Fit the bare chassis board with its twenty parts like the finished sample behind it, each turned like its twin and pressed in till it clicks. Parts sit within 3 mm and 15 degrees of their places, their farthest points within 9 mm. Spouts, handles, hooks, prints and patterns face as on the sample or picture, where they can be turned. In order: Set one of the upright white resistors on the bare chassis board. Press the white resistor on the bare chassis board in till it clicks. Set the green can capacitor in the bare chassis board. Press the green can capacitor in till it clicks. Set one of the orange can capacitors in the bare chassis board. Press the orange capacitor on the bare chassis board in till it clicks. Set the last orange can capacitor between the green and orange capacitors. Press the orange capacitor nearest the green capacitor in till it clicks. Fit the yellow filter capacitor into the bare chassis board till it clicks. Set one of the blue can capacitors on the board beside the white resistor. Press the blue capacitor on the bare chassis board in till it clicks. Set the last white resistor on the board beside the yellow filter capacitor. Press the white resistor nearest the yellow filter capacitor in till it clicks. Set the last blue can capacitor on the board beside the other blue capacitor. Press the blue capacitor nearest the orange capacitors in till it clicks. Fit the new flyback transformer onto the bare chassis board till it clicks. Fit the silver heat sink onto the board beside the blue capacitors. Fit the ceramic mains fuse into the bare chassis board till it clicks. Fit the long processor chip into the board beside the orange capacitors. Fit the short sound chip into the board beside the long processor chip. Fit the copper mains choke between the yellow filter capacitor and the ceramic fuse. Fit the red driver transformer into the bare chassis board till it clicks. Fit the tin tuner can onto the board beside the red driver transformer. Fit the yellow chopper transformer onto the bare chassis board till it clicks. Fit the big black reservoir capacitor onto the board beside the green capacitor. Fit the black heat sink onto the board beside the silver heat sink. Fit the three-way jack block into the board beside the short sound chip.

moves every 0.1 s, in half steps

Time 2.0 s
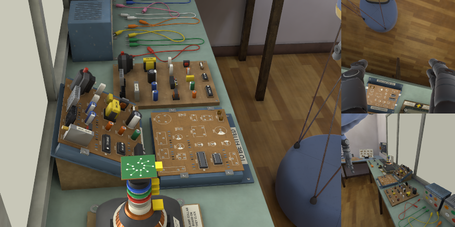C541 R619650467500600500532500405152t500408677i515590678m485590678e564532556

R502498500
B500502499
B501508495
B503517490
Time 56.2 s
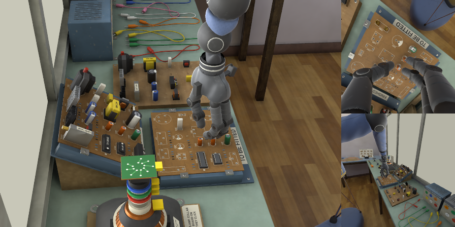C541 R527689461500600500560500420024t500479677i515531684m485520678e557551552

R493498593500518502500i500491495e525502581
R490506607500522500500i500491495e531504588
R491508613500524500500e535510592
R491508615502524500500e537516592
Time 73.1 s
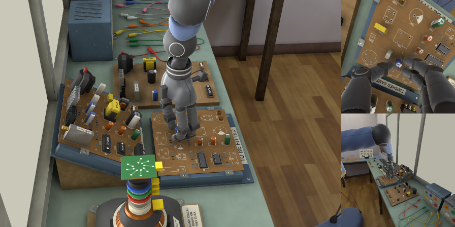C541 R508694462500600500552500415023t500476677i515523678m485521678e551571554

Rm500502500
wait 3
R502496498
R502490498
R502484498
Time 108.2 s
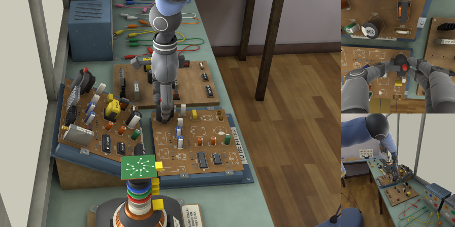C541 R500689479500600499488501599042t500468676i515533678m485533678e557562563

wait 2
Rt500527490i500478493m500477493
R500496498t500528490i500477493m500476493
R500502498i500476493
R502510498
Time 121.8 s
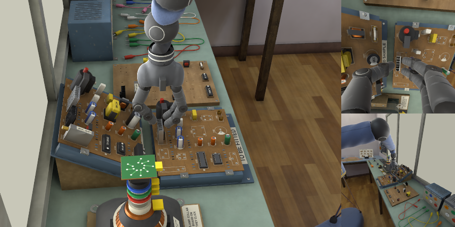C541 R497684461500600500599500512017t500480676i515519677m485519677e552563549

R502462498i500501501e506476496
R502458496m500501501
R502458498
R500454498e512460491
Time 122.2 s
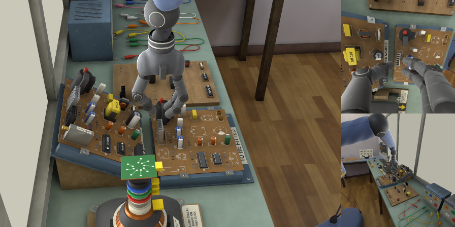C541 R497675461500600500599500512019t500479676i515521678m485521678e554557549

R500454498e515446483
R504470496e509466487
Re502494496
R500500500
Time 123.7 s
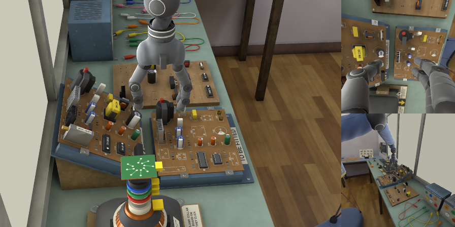C541 R498669461500600500599500512102t500435684i515561684m485560684e556549547

Rt500474494i500529494
Rt500488496
Rt500496498m500504498
hold
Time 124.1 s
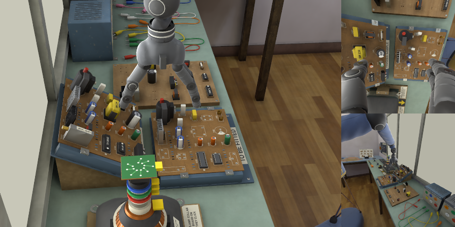C541 R497669461500600500599500512152t500409677i515590679m485590679e556549547

R504502508500502500500t500508499i500493499m500492499
R511506523500506500500t500512500i500489500m500488500
R519512545500522500500t500511499i500490499m500489499
R526518565500544500500t500509499i500490499m500489499
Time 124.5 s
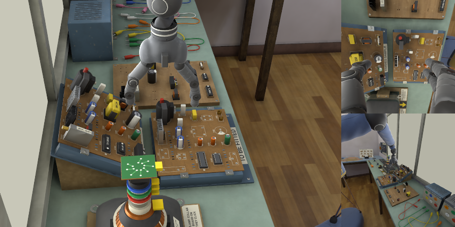C541 R500671466500600500600500504136t500420677i515579679m485578678e557550553

R533524582500562500500t500507500i500490500m500489500e517532585
R538528594500576500500t500506500i500489500m500487500e524536595
R540530598500582500500t500506500i500488500m500487500e528542597
R540530600500584498500t500507500i500489500m500488500e534538594
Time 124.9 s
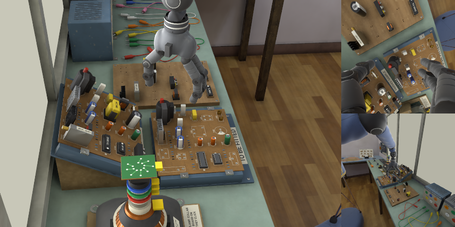C541 R507678487499600500587501451113t500429677i515565678m485563678e563557575

R540530600502582498500t500507500i500488500m500487500e541510582
R540530602502582500500t500508500i500488500m500487500e545508580
R540528600500584500500t500509500i500488500m500488495e549526587
R540530602500584498500t500510500i500488494m500488489e551540589
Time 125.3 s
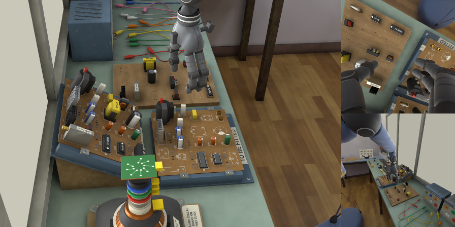C541 R515685510499600500540500408088t500438677i515551678m485547677e573561594

R538530602502582498500t500510500i500488489m500487484e553542585
R538530600502582500500t500509500i500487484m500489488e557542583
R540530598502584500500t500511495i500489488m500489494e563540582
R540530600500584500500t500512489i500490493m500490498e567538576
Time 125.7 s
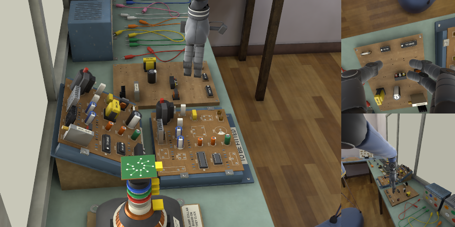C541 R522691530500600500485500401062t500449677i515535664m485533661e587569613

R538528594500576500500t500512485i500491498m500488499
R533526582502566500500t500512487i500488499m500494499
R524526563502550498500t500509493i500495500m500494500
R514526539500528500500t500507497i500495500m500497500
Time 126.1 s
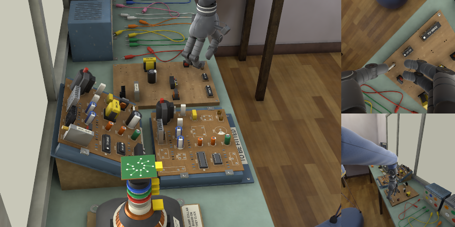C541 R530699552500600500432500426031t500467659i515522660m485521660e599577626

R509518520500510500500t500505499i500497500
R504506506t500505500i500497500
Rt500508500
R502498498
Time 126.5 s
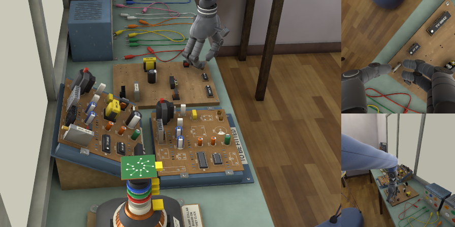C541 R531702555500600499429500430022t500474659i515519660m485519660e601579628

Rt500505500
Rt500502499i500497499m500497499
Rt500502500i500499500m500499500
R500496498t500502499i500498499m500498499
Rt500501500i500501500m500501500
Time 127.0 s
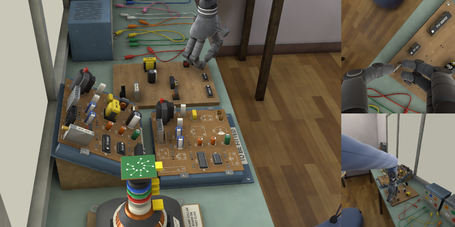C541 R531702555500600500429500429015t500480658i515517660m485517660e602579628

R500496498
hold
hold
R502502498
R504508500e498502498
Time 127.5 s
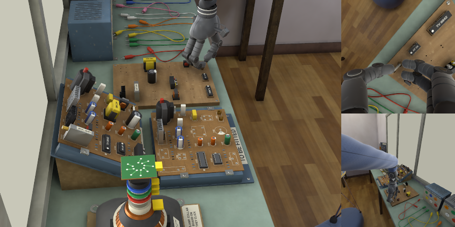C541 R531703555500600500429500429015t500480658i515518660m485518660e601579628

R504512500
R502512500
R502510500
R502504498
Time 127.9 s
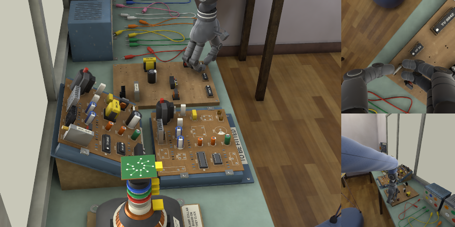C541 R531705555500600500429500429015t500480658i515518660m485518660e601580628

R502500498
hold
hold
Rt500505500i500496500m500495500
hold
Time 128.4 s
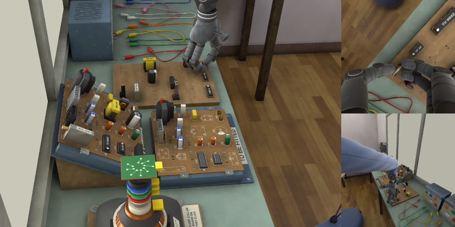C541 R531706555500600500429500429011t500483658i515516660m485516660e601580628

Ri500495500m500495500
Rt500503500i500495500m500495500
Rt500503500i500495500m500495500
Rt500503500i500495500m500495500
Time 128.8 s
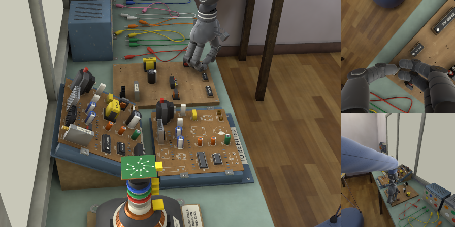C541 R531706555500600500429500429001t500487658i515511660m485510660e601580628

Rt500504500i500495500m500496500
Rt500500499i500500499m500499500
Rt500501499i500499499m500499499
Ri500499500
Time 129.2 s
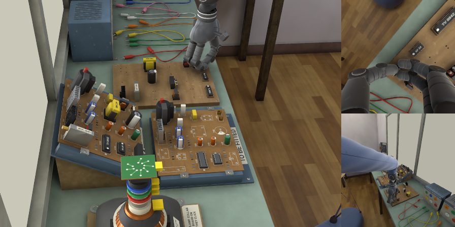C541 R531706555500600500429500429000t500488658i515508659m485507659e601580628

Rt500502500m500499500
hold
hold
Rm500498500
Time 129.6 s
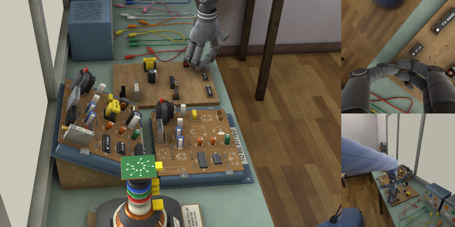C541 R531706555500600500429500429000t500489658i515507660m485507660e601580628

hold
hold
Rt500502499i500499500m500498499
hold
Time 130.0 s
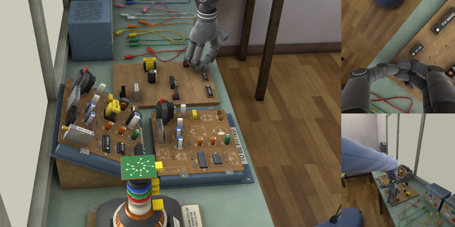C541 R531706555500600500429500429000t500489658i515507660m485507660e601580628

hold
Rt500502499
hold
hold
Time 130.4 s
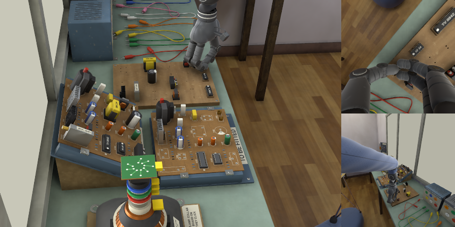C541 R531706555500600500429500429000t500490658i515507660m485507660e601580628

R502480496
R503464488
R506464458
R510474427502498500500e462486468
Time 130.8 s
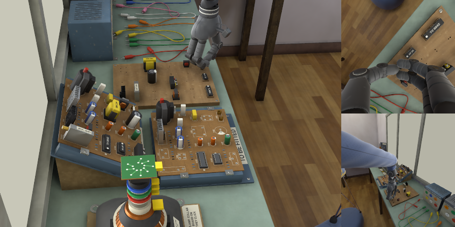C541 R532700549500600500429500429000t500490658i515506660m485507660e600578627

R512482401e445488453
R514486389500498500500e441492447
R515490387500496500500e439496443
R515490387e438496439
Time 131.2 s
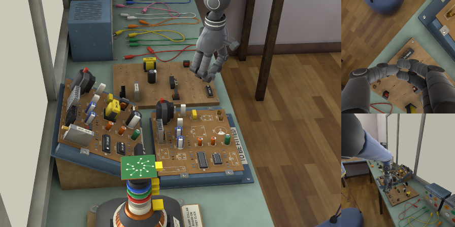C541 R535698529500600501431500428000t500490658i515506660m485507660e587575615

R515488385498498500500e440482431
R515488385498496500500e439464417
R517488387e441470415
R516488389500498498500e443490419
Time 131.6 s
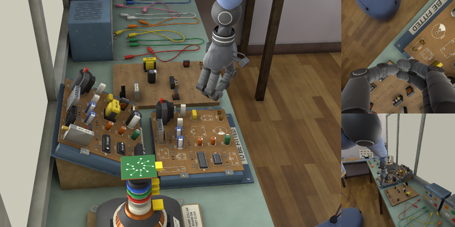C541 R538696503500600501432500426000t500490658i515506660m485507660e572568596

R514494401500498498500e452500431
R511500415498498500500
R509508439
R506516466
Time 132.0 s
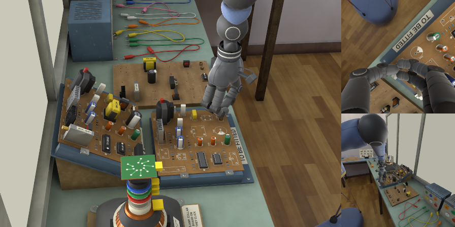C541 R541697484500600500433500426000t500490658i515506660m485507660e563569581

R503512484
hold
hold
hold
R502500500
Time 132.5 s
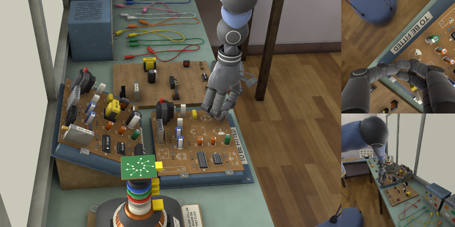C541 R541698483500600500433500426000t500490658i515506660m485507660e562570580

R504502502
R504502500
R502502498
R502504498
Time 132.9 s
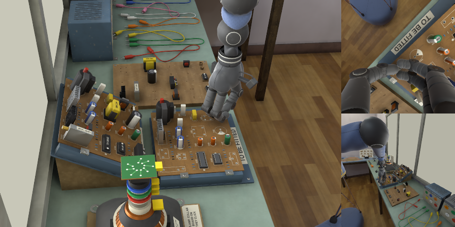C541 R541699483500600500433500426000t500490658i515506660m485507660e562571580

hold
hold
hold
Rt500503498i500499499m500497498
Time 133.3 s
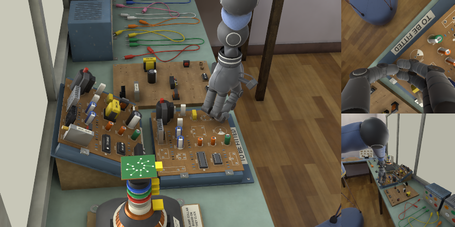C541 R541700484500600500433500426000t500490658i515506660m485507660e562572580

R500500498
R500506498t500502499
R502512498
R502512498m500497499
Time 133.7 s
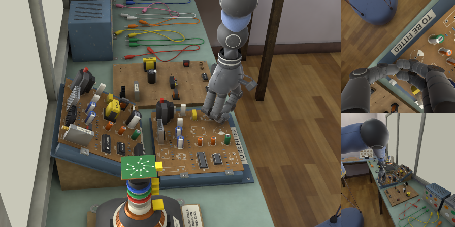C541 R541701483500600500433500426000t500490658i515505658m485507659e561572580

R502514500i500500501
R502514500t500502499
R502514500
Ri500501502
Ri500500501m500498500
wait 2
R502506500t500501500m500499500
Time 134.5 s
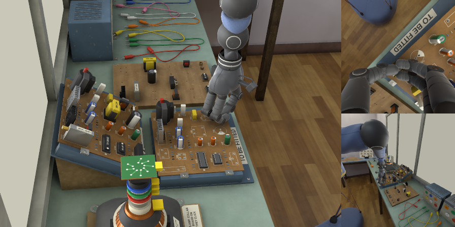C541 R541702483500600500433500425000t500490657i515504657m485507658e561573580

R502500500t500500501i500500501e502496504
R502498500t500498500i500502500m500501500
Rt500497500i500503500m500503500
Rt500495500i500505500m500504500
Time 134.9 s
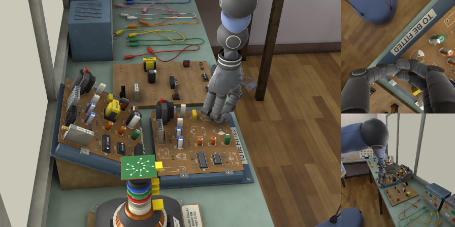C541 R541701483500600500433500426000t500489657i515505657m485508658e561572580

R502496500t500492501i500512501m500510501
R500480500i500515502m500511501
R498466508500502500500i500514503m500507501
R494470538500518500500t500498501i500505502
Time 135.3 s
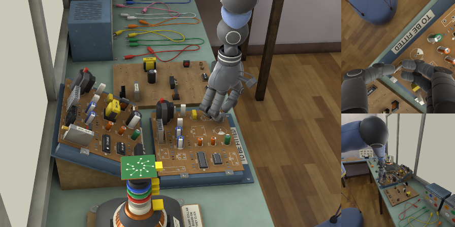C541 R541698485500600500433500426015t500481658i515519659m485518659e563570582

R488486573500538500500i500500501
R482500597500556500500i500498500e549512579
R480508609500568500500e555518583
R482512601502568500500i500499500e553522579
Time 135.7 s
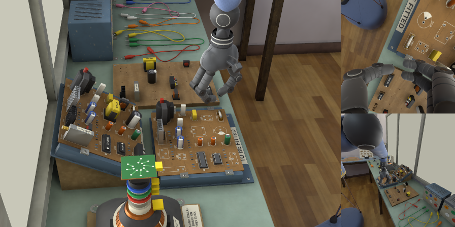C541 R537697505500600499409500458016t500480659i515520660m485519660e573572599

R485514587502558500500e544524562
R488518561502538500500e531524544
R492520537502518500500e518520527
R497512516e507510510
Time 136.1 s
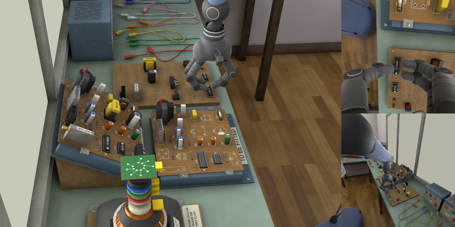C541 R534702520501600500401501488016t500480659i515519660m485519660e580576608

hold
hold
hold
R504502498500502500500
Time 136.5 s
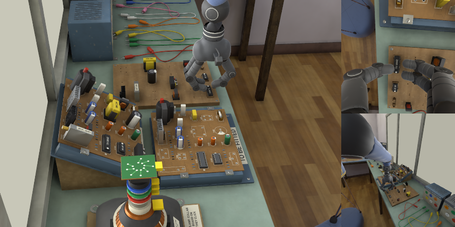C541 R534702520500600500401500488016t500480659i515519660m485519660e580576608

R504508498
R504512498500502502500
R504512498
R504508500
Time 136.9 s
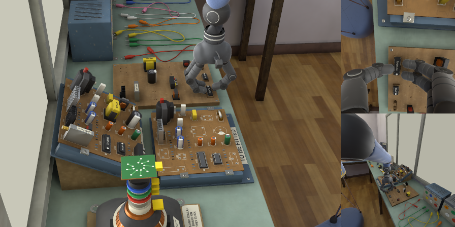C541 R534705520500600500401500489016t500480659i515519660m485519660e580578609

R502504498
hold
hold
R500498500
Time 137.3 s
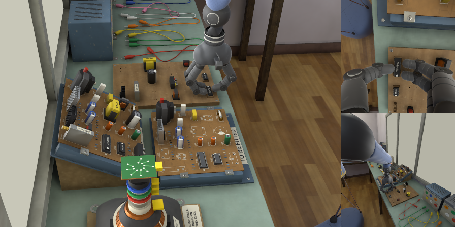C541 R534706520500600500401500489016t500480659i515519660m485519660e580579609

hold
R502498498
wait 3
R504498498
hold
